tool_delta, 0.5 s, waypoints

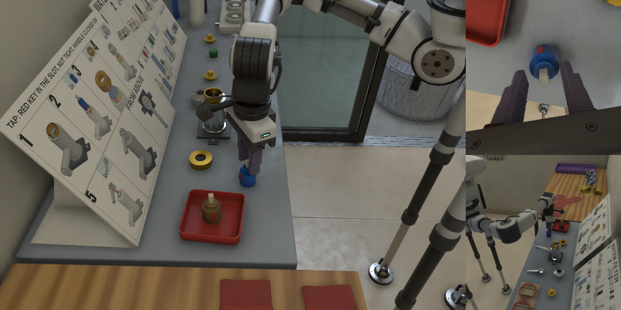R 36 515 572, 1 100 0, -42 0 91, 36. Camera 575, 1 66 75, 100 -1 0

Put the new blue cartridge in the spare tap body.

R500501500500500500464
